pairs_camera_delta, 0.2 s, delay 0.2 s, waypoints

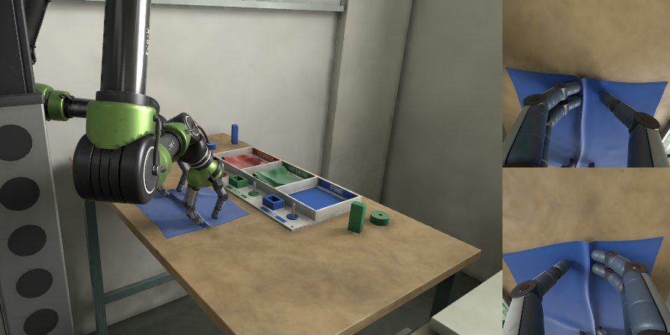R -118 122 1062, -6 94 34, -81 15 -56, 30, tips 0 -31 145, 12 16 147, -12 16 147. L -231 62 1208, -5 94 34, 81 -16 56, 27, tips 0 28 145, 12 -17 147, -12 -15 147. Base. Camera 513, 4 -93 -35

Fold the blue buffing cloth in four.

R: position x=+1 y=+4 z=+1 rotation rx=-0.3 ry=-0.1 rz=+0.2 grip=-6 thumb thumb_x=+0 thumb_y=+0 thumb_z=+0 index index_x=+0 index_y=-8 index_z=+0 middle middle_x=+0 middle_y=-8 middle_z=+0 | L: position x=-1 y=+4 z=+2 rotation rx=-0.2 ry=-0.2 rz=+0.5 grip=-7 thumb thumb_x=+0 thumb_y=+0 thumb_z=+0 index index_x=+0 index_y=+8 index_z=+0 middle middle_x=+0 middle_y=+8 middle_z=+0 | base forward=+1 left=+0 turn_left=+0.0
